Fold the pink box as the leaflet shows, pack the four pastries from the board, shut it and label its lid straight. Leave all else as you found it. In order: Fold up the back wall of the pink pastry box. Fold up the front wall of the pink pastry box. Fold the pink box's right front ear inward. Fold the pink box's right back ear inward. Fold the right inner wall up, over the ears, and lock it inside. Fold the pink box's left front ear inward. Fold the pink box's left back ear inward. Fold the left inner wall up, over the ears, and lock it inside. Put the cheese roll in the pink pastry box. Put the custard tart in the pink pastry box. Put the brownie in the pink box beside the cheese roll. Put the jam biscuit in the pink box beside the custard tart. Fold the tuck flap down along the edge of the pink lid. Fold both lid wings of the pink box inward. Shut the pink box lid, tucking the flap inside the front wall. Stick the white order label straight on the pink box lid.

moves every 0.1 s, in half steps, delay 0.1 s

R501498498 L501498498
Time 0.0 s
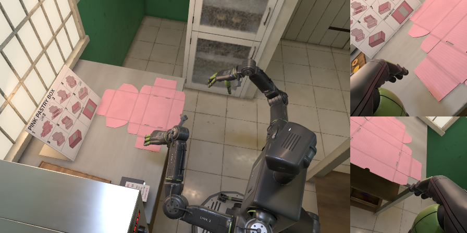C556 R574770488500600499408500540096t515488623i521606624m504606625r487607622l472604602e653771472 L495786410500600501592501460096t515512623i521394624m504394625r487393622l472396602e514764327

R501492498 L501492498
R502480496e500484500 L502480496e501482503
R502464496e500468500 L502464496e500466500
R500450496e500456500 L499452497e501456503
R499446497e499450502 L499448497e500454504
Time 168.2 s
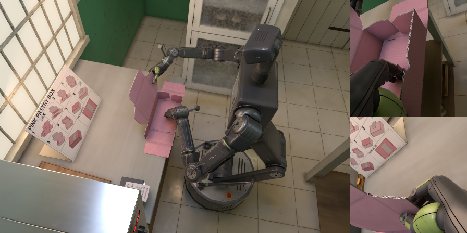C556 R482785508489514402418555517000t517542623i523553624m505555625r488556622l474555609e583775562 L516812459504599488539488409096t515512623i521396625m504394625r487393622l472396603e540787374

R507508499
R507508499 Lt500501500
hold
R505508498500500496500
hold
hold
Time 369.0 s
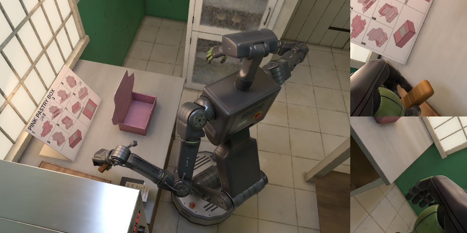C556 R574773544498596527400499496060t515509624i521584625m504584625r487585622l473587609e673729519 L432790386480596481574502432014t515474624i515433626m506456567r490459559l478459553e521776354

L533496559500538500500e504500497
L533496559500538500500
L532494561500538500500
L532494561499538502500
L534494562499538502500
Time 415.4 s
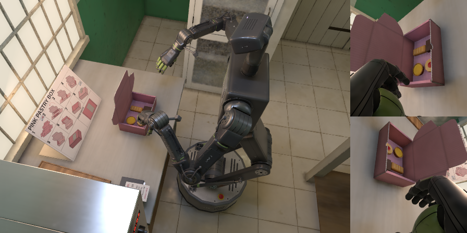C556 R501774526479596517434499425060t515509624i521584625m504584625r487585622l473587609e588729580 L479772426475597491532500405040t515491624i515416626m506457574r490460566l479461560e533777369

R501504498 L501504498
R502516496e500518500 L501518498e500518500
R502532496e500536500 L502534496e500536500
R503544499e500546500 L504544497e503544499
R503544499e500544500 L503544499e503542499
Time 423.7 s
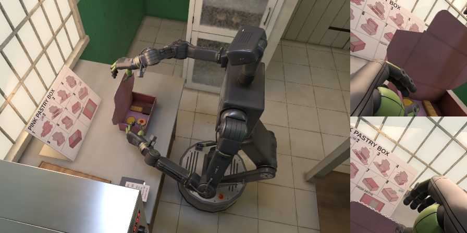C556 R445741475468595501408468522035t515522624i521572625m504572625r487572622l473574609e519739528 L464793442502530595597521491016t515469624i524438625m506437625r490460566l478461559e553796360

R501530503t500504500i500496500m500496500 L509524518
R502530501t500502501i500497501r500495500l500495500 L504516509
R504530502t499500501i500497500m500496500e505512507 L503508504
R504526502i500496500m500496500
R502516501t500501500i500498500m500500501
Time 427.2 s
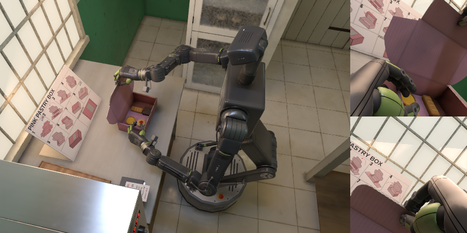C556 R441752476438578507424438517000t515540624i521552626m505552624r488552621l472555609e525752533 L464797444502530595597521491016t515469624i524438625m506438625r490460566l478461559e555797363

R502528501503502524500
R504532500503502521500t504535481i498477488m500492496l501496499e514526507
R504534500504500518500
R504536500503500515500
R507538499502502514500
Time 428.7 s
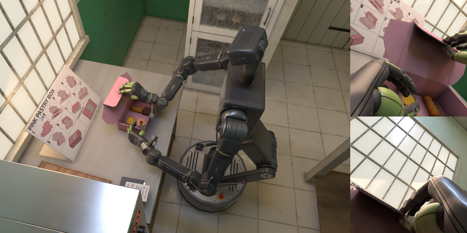C556 R443770475404522516479402505000t515539624i522552626m505554624r488552621l473551608e535771532 L464797444502530595597521491016t515469624i524438625m506438625r490460566l478461559e555797363

hold
R507516499
R522502496497498485500
R538486492494498477500
R545478491493500474500
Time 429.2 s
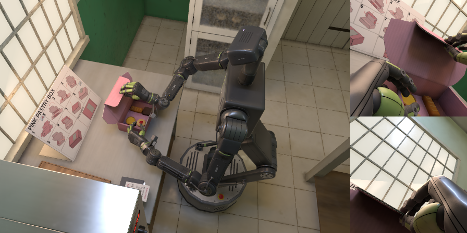C556 R447767474405527515474404506000t515539624i522552626m505553624r488552621l473551608e536771534 L464797444502530595597521491016t515469624i524438625m506438625r490460566l478461559e555797363

R547478492494500477500
R547478492494500477500e503494513
R546480494494500477500t503529486i498483492m500494497r500496498e500492509
R530490499t501510497i499494498m500498499r500499499
Rt500499500i500501500m500502500r500502500l500501500
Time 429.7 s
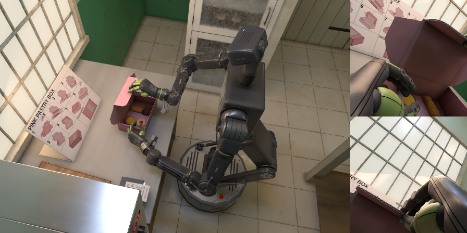C556 R458762471410542513459409509000t515538624i521552626m505552624r488551621l473551608e537770536 L464797444502530595597521491016t515469624i524438625m506437625r490460566l478461559e555797363

R502502505t500497500i501503500m500504500r500504500l500503500
R500502504499500497500t500496499i501507500m500506500r500505500l499506500
Rt500495500i500509500m500507501r500508501l499509501
Rt500497500i500508499m499504501r500506501l499508501
Ri499504499
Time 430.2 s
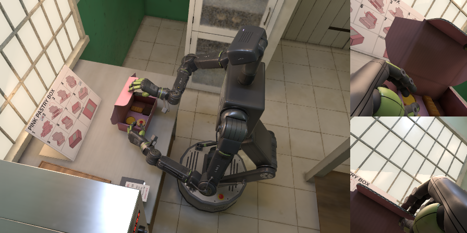C556 R458762472411543513458410509013t515533624i522561626m505560625r488560621l473560609e537770536 L464797444502530595597521491016t515469624i524438625m506437625r490460566l478461559e555797363

R504498500t500494500i500506500m499506501r500507500l500508500 L501498498t499507500i500493500m501494500
R509494500i500504500m500507500l500507500 L498492486t499509500m501492500
R514492498t500494500i500504500m500509500r500506500l500507500 L497486471t499509500m501492500
R530488493499500497500t500496500i500503500m500505500r500504500l500505500 L496484464t500504500m500495500
R549484491498500495500t500495500i500505500m500504500r500505500l500506500 L494486463t501500500m499499500
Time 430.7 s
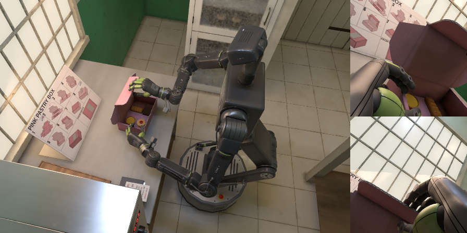C556 R461761471411544513457410510027t515526624i521568625m504570625r488568622l473570609e537771536 L463795438502530595597521491033t514478624i524431625m507429625r490460566l478461559e555796360

R555484501493498492500r500504500e507504508 L493486465t501498500m499502500
R550488516488496489500t500496500m500502500r500503500l500503500e515500523 L493484465t500503500i500495500m500497500
R534496540481492484500t500498500r500502500e528494546 L492484467
R520502557476488481500t500498500i500501500m500501500l500501500e542488568 L491484469
R514506565474486480500m500501500r500501500e552482578 L489480470498498499500m500499500
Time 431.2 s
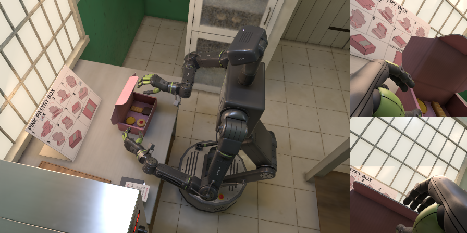C556 R472760477417556501445419518035t515521624i521572625m504572625r488573622l473575609e544770546 L461791429502530595597521491039t515480624i524426625m507426625r490460566l478461559e554793356

R514506565472486479500i500502500m500501500r500501500l500501500e559474579 L484478474496498498500i500499500
R514504565472486479500 L479476480495498497500
R514506565473486477500t500499500m500501500r500501500l500501500 L473474486492498494500
R510508564473488477500r500501500 L471474494490498493500
R505508561472488479500t500499500m500501500r500501500l500501500 L471474499490498493500
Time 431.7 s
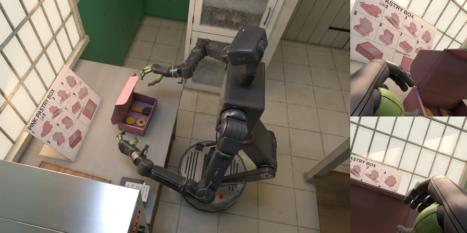C556 R476763494432569474427439529038t515520624i521574625m504574625r488574622l473576609e562761566 L454785424502536593598516492040t515480624i524426625m507425625r490460566l478461559e547788350

R496510561470490480500 L470474501490498493500
R488510559470492480500e552450540 L470474503489498495500
R479512554470492480500 L470474503489498495500
R471512553470494480500 L470474503490498493500
R466514550470496480500 L470474503490498493500
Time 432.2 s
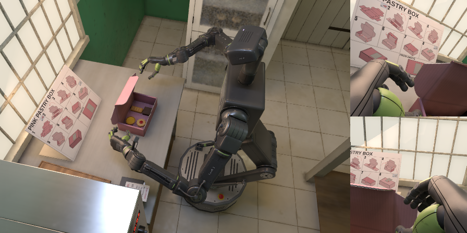C556 R471767509449569449414464536039t515520624i521574625m504574625r488575622l473576609e574749576 L445779424503544590599508493040t515480624i524426625m507425625r490460566l478461559e536781349

R462514548470496480500 L470474503489498495500
R460514547468496479500 L470474503489498495500
R461514545467496481500 L470474503490498493500
R462514544471496483500 L472474502492498494500
R464514540472498484500 L474476503491498495500
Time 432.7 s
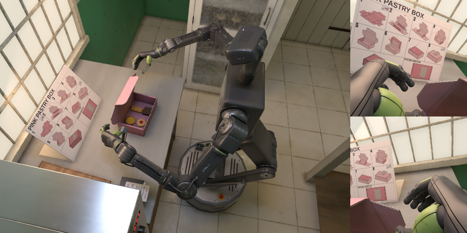C556 R461771521464559428408491539039t515520624i521574625m504574625r488575622l473576609e571743577 L436773425504552585600501494040t515480624i524426625m507425625r490460566l478461559e525774352

R477506527480498487500 L484482501495498497500
R493502510 L496492500498498499500
hold
hold
hold
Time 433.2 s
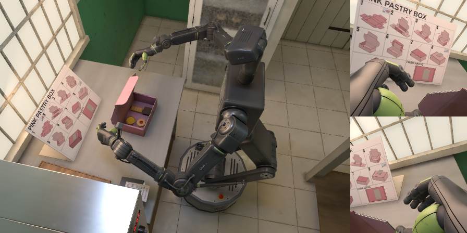C556 R457772524467554423408500539039t515520624i521574625m504574625r488575622l473576609e569743576 L434771425504554584600500495040t515480624i524426625m507425625r490460566l478461559e522772353

hold
R502498496
R503498495 L501498498
R502498496
hold
hold
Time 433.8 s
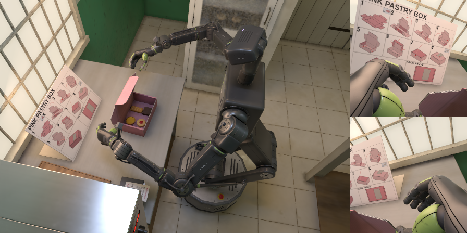C556 R457772524467555423408500539039t515520624i521574625m504574625r488575622l473576609e569743576 L434771425504554584600500495040t515480624i524426625m507425625r490460566l478461559e522772353

R505510478500506500500t500502500i500498500m500498500r500498500l500498500 L495508522500506500500t500498500i500502500m500502500
R504518457500512500500t500504500m500499500r500496500l500496500 L492518543500510500500t501496500
R500512455i500496500m500496500r500496500 L497514546500508500500t500496500i500504500m500504500
R496504464t500504500i500498500m500498500r500495500l500495500 L506506537500504500500t500495500i500502500r500500499
R496498469500502500500i500496500m500496500 L511500530i500504500m500504500r499500500
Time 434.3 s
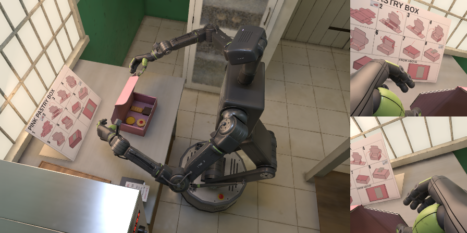C556 R457775516464554424410500544032t515524624i521570625m504571625r488570622l473572609e566746574 L433774434509554583599500489032t515476624i524429625m507429625r490460566l478461559e519774359

R497498471t500504500i500498500m500499500 L512498529t500496499m500502499
R498498481t501511498i499494499m500497499 L507496517t501489497i499507499m499506498r500499498l501499498
Rt500502500i500499500m500499500 L503496504t500498500i500501500m500501500r501500500l501500500
Rt500507498i500495499m500496499 Lt501493499i500503499m500504500r500500498l500500499
Rt499498500i500501500m500500501r500496500l499496500 Lt500503501i501500500m500499501r500500501l500500501
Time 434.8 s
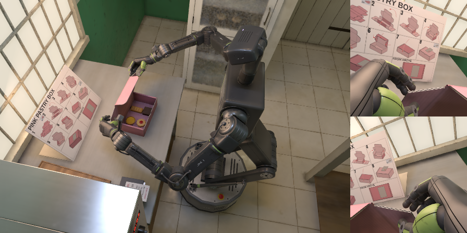C556 R456775512463554425410500544021t516531623i521566625m504568625r488568622l473570609e564748573 L434774438509554583599500489020t515469623i523434625m506434625r490460565l479461559e518774361

Rt500505499i500497500m500499500r500495500l499495500 Lt500496499i500504499m500503499r500500499l500500499
Rt500499502i500498501m500496501r500495500l500495500 Lt499500502i500502501m500503501r500500501l500500501
Rm500495500r500495500l500494500 Li500502501r500500501
Rt500500501i500497500m500495500r500495500l500494500 Lt500499501i500502501m500503501
Rt500504500i500495500m500494500r500495500l500495500 Lt500495500i500505500m500505500
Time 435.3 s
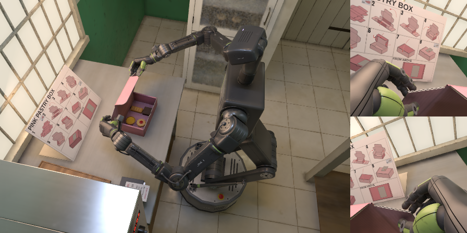C556 R456775512463554425410500544015t515532624i521562625m504563625r488560622l472561609e564748573 L434774438509554583599500489015t515467625i524437626m506438625r490460566l478461559e518774361

Rt500505500m500495500r500495500l500494500 Lt500494500i500506500m500505500
Ri500496500m500495500r500495500l500494500 Li500506500m500505500
Rt500504500i500495500m500494500r500495500l500495500 Lt500495500i500506500m500505500
Rt500505500i500495500m500495500r500495500 Lt500495500i500506500m500506500
Rt499500500i500495500m500494500r500499500 Lt500497499i500502499m500502499
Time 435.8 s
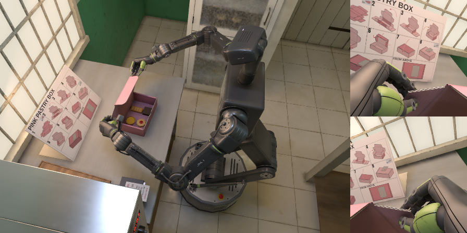C556 R456775512463554425410500544003t515537625i521555626m504554626r487554622l472554609e564748573 L434774438509554583599500489001t515461625i524446626m506444626r490460566l478461559e518774361

Rt500504498i500499499m500499499r500498499l500497500 Lt501490496i499504498m500504497r500500499l501500499
Rt501512496i500496498m500498498r500497499 Lt502483492i498507496m499507495r500500497l501500497
R501498498t502520493i499493497m500497498r500497499 Lt502480491i498509496m499509495
Rt502521492i499492496m501495497r501496498 Lt502482492r500500497l501500497
Ri499491496m501494497r501495498 Lr500500497l501500498
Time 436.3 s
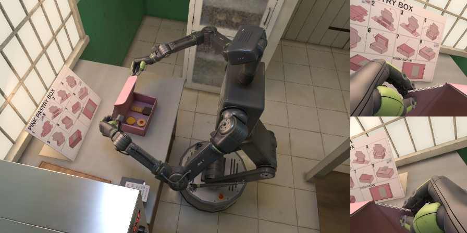C556 R456775512463554425410500544000t515539624i521552625m504553625r487553622l472551609e564748573 L434774438509554583599500489000t515458624i524446625m506445625r490460563l479461556e518774361

R504498500 Ll500500498
R508498497500508500500r501496498 L508498497500492500500r500500497l500500498
R514498494500516500500 L515498497500484500500
R521498490500524500500 L522498496500476500500r500499497l500499498
R522498488500530500500 L524498497500472500500
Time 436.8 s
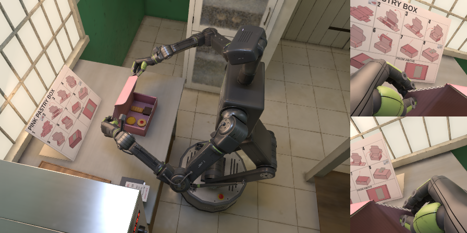C556 R458775511455555429416500554000t515539624i521552624m505553625r488553622l472551609e566753572 L437774437500554584600500501000t515458624i524446625m506445625r490460559l479460553e522776358

R521498486500534500500 L527498500500468500500
R522498482500536500500 L529498506500464500500m499510495r499499498l500499499
R522498478500538500500 L531498509500462500500
R520500474500538500500 L531498514500462500500
R515500470499534502500e461538458 L529498517500466500500t504484494r500498499l500499499e515536546
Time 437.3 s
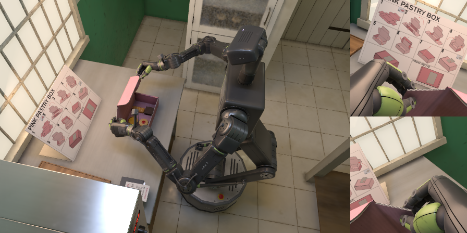C556 R463775508434555449439499579000t515540624i521553624m505553625r488553622l472551609e563764565 L443774437471555579594500534000t514457623i524446625m506444625r490459556l478459552e530786362

R513500466497532501500e456532455 L527500523500470500500e510532550
R511500465498530499500t501517494i499489496r500499500 L528500525500470500500e509530558
R509500464501528498500 L526498529501470498500
R506500462501528498500 L523498530501470498500
R502502461500528500500 L519498532500470500500i497510496m500512494
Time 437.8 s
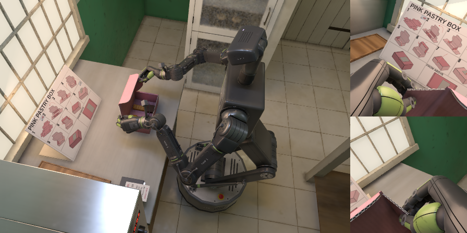C556 R465775502421554472466500594000t516540624i520555625m504553625r488550621l472551609e552773551 L448774441449554566579500561000t515457623i524446625m506444625r490457556l478458551e533794377

R499502462500528500500 L519498534500472500500
R498502461499524497500 L517498533500474500500t503483493m499509496e490502555
R498502463499516497500 L514500530498482499500m499507497e482494531
R501504467501508498500 L512502524498490499500e486494518
R509510473t499517493m500495498r500499500e499516475 L519508516e500500504
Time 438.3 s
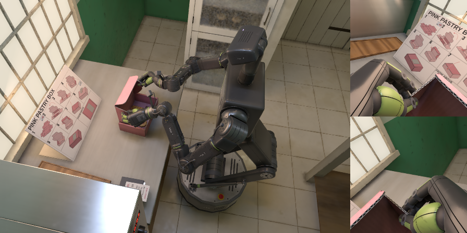C556 R465775496416554490489500599000t517540624i520555626m504553625r488550621l472551609e542777536 L451774446435554553563500577000t517460624i524444626m507447624r490457556l478458551e531795389

R518516478e517528480 L527512509
R525524477e527536482 L532520503t500480492m499506497
R527530478e531540482 L534526504
R527534482e536540482 L532530503e537520494
R523534485t498515494i500485494r500499500e540538482 L529532501e539518493
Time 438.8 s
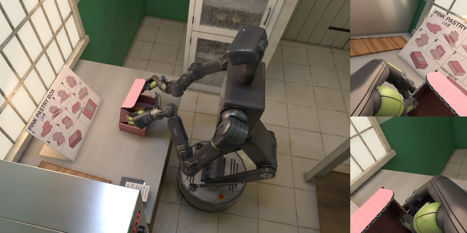C556 R472780493416553491489500599000t516541624i520557626m504554626r488549621l472551609e549786532 L458779445434553553563501578000t517460624i524443626m507446625r490457556l478458551e538798386

R520534488e541534485 L523532498
R517534493e541530490 L520532497t500482492
R512528499499488497500e536518509 L512526495499510497500
R505518503499484497500t499512496i499489496m500496498r500499500 L504518493499516497500
R501512503500486496500t500504499i500497499m500499500r500499500 Lt500482493i497514495
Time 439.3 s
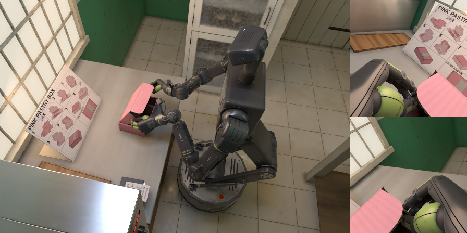C556 R477785494416553487485500599000t515540624i521556626m504554626r488548621l472551609e559792532 L462784442436553556566501575000t516459624i524444626m507445625r490457556l478458551e545800379

R498508499502488496500t501499500i500502500m500501500r500502500l500501500 L500508504
R496506498t501497500i500504500m500503500r500504500l500504500
R497504501501492498500t500500499i500501500m500500499r500502500l500501500
R499502502501492498500t500498500i500501500m500502500r500502500l500502500
R504502500t500495500i500505500m500507500r500508500l500506500
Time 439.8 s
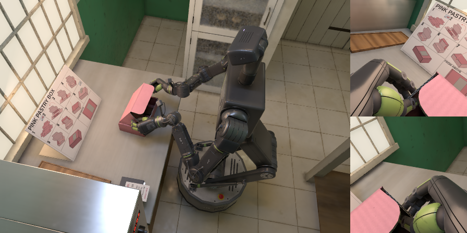C556 R477786494418554482478500598004t516538624i521560626m504556625r488551621l473553609e561791535 L462785442437553557567501574000t516460624i524444626m507446625r490457556l478458551e545799378

R522506496498496499500t499494501m500508500r500511500l500512500
R540508496t499494500l500509500
R552504513500498500500t499495500m500504500r500508501l500507500 L502506505
R551498532503496499500t500495500i500503500m500504500r500507501l500507500e542490546
R530484542504486497500t500495500e534472566
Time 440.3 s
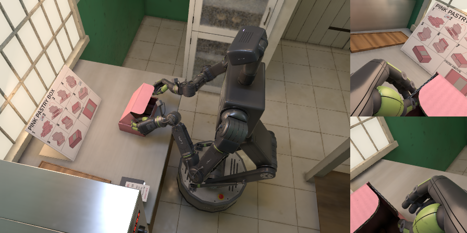C556 R487787497419555480476500597020t515530624i521565626m504565625r488565622l473566609e569791541 L462784442437553557567500574000t516460624i524444626m507446625r490457556l478458551e545799378

R507470539504476496500t500495500i500504499m500504500r500505500l500506500e524458573
R490460533504468496500t500496500m500503500e515446573
R482456527504464496500t500495500i500504500m500504500r500504500l500504500e509438572
R478456520504464493500m500503500r500503500l500503500e504438563
R478458513505464491500t500495500i500505500m500504500r500504500l500504500e501438552
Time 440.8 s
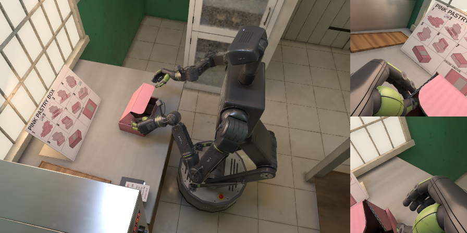C556 R485778505431560460448498586033t515523624i521571625m504571625r488571622l473573609e573777560 L462784442437553557567501574000t516460624i524444626m507446625r490457556l478458551e544800378

R477464506504466488500t500497500m500503500e494440542
R479468498500466487500t500496500i500504500m500504500r500504500l500504500
R478470491499466484500
R478472486499468484500t500496500i500503500m500504500r500504500l500504500
R478474482497468483500
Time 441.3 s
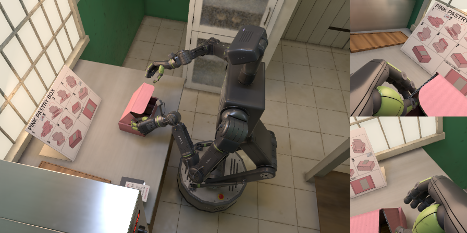C556 R480770503455568442424505565043t515518624i521576625m504576625r488576622l473579610e569763568 L461784442437553557567501574000t516460624i524444626m507446625r490457556l478458551e545799378

R477476479498468481500t500496500i500504500m500503500r500503500l500503500
R476478477498468481500m500502500
R476478472498468481500t500496500i500504500m500504500r500504500l500504500
R473480464497468483500
R471484452497470483500t500496500i500504500m500505500r500505500l500504500 Lt500481492m499506498
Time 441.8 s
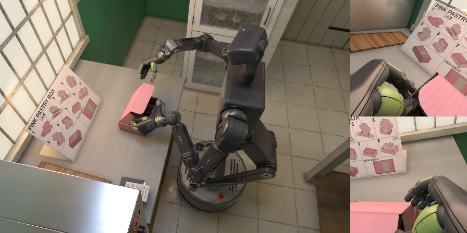C556 R473764496487571431410521539053t515513624i521581625m504581626r488581622l473584610e556757565 L461784442437553557567501574000t516460624i524444626m507446625r490457556l478458551e545799378

R470492431499476488500
R470502413499486493500t500495500i500505500m500504500r500505500l500504500
R470512404500494496500
R475514409e447504442
R486508444e470500467
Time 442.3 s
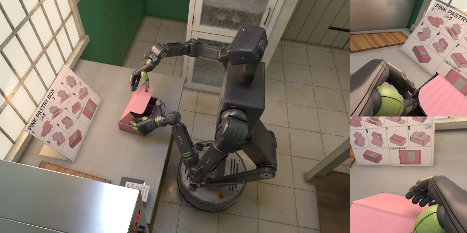C556 R466766473502571430408528527064t514507624i521587625m504586625r488587622l473589609e538757550 L461784442437553557567501574000t516460624i524445626m506446625r490457556l478458551e545799378

R497502480
hold
hold
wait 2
R502498501
R503496504
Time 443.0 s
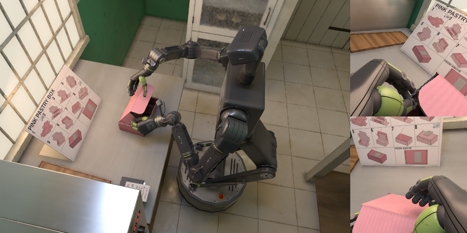C556 R465766471501571430408528527064t514507624i521587625m504586625r488587622l473589609e537757548 L461784442437553557567501574000t516460624i524445626m506446625r490457556l478458551e545799378

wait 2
R501498498
hold
R503504499
R503514499499500497500
R502520501498502495500
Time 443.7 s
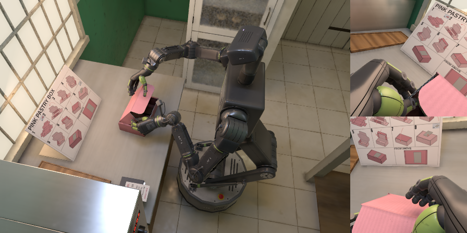C556 R465767471501571430408528527064t514507624i521587625m504586625r488587622l473589609e537758548 L461784442437553557567501574000t516460624i524445626m506446625r490457556l478458551e545799378

R504522502
R504518500500502500500t501501500i500499500m500499500r500499500l500499500
R504508500504500506500
R503504499504500513500t500504500i499498500r500497500l500498500
R504504497503500515500t500511500i499495500m500497500 Lt499481492m500504498
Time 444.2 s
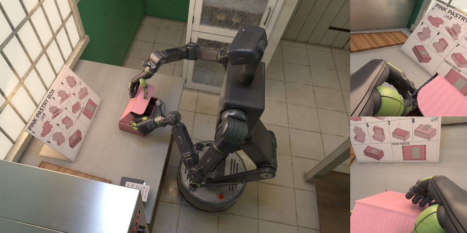C556 R465771471500572430408527528064t516507624i521586625m504585626r488587622l473588609e539760549 L461784442437553557567501574000t516460624i524445626m506446625r490457556l478458551e545799378

R503506499503500515500t500521498i499490500m500495499r500496500l499497500
R503506499505500516500t501530495i500485499m500492499r500494500l499495500
R502506501505500516500t500519497i500492499m500495499
R500504500505502516500i500493499m500493500r500498500l500490500
R500506500505502516500t499506499i500498500l500492500
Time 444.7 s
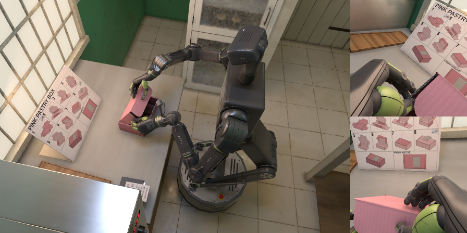C556 R466773471489574433405511528033t517526623i521572624m504578624r488581622l472582609e542763550 L461784442437553557567500574000t516460624i524445626m507446625r490457556l478458551e545799379

R499508502505500516500t499499500i500501500m500498500r500499500l500497500
R499508502505500516500t498494501i500505501m500501500r500496500
R499508502506502514500t497492502m500502501l500501500
R498506499504500511500t496493502r500497500
R500502500502500505500t496496500
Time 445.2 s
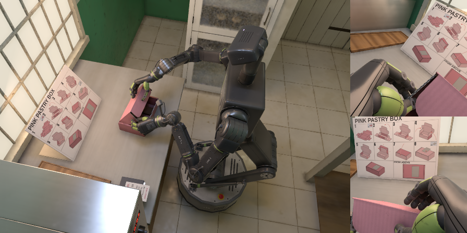C556 R465774472478574437404496529042t517518625i521575625m504576625r488577622l472578609e545766551 L462785442437553557567500574000t515460624i524445626m507446625r490457556l478458551e545799379

R500502500
hold
Rt496502500
L502504501499504497500t499490497i499507498m500502499
Rt496503500 L502504501499506497500t500499500i500501500m500501500
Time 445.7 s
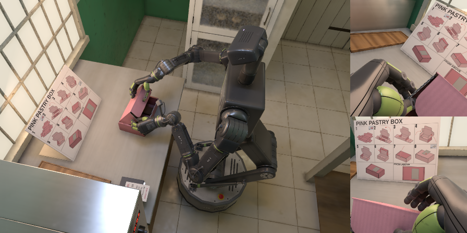C556 R465774471477574437404495529046t516515625i521575625m504576626r488577622l473578609e545767551 L462785442437553557567500574000t515460624i524445626m507446625r490457556l478458551e545799378

Rt496504500 L500502500497508496500t500502500i500498500m500498500
L501502498497508496500t500503500i500496500m500495500
Rt496504499 L499500497498508499500t500500499i499500500m500499500
Rt496505499 L499496497500508500500t500501500i500498500m500498500
L510498494t499505499i500496499m500495500r500501502l500501501
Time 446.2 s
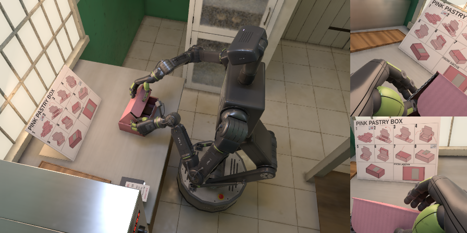C556 R465774471477574437404495529044t516517625i521575625m504576626r488577622l473578609e545767551 L461785442441554560572500570006t516463625i524442626m507443625r490457556l478458551e544798375

L529504488t499506499r500502506l501502505
R507506499503500508500 L537506476t499507500i500495500m500494500l500501504
R518516496507500522500 L534504459t500504500r500501503l501502504e532492451
R526526493511502530500 L522500444496504500500t500503500i500497500m500496500r500500502l501502503e523480429
R529530492513502531500r499498500 L503492432488512501500t500502500i500498500r500500502l501501504
